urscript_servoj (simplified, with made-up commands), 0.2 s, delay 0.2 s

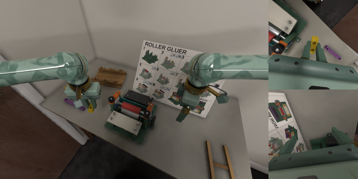R joints 109 49 -110 122 116 -91 34, 421 -203 132, 0 0 -100, -90 43 0, 110. L joints 95 46 -93 118 116 -104 106, 435 184 127, 0 1 -100, -3 100 1, 17. Torso joints 283. Base. Head 0 49. Camera 167 0 535, 66 0 -75, 0 -100 0
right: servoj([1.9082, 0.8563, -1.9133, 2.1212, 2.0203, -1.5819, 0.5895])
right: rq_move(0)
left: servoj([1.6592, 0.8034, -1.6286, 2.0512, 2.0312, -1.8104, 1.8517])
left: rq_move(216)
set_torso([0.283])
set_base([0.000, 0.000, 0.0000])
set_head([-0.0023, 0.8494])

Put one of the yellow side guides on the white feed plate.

right: servoj([1.9088, 0.8553, -1.9132, 2.1212, 2.0206, -1.5821, 0.5907])
left: servoj([1.8000, 0.5943, -1.5870, 2.0670, 2.2391, -1.9080, 1.7224])
left: rq_move(252)
set_base([0.000, 0.000, 0.0001])
